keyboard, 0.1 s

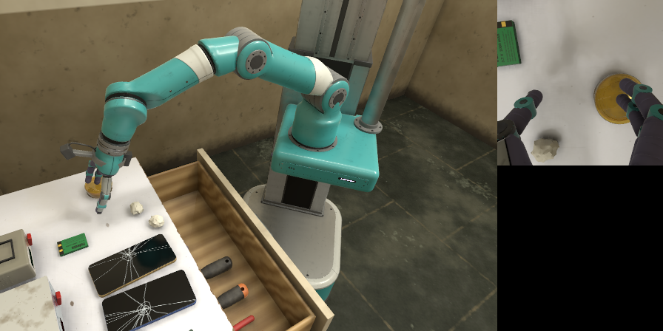R -284 572 532, -37 91 -16, -44 -2 90, 77, tips 0 -46 122, 10 46 123, -10 45 124. Camera 1350, 6 66 75, 100 -8 0

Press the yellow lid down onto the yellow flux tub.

> a1 r3 w4 i1 q1
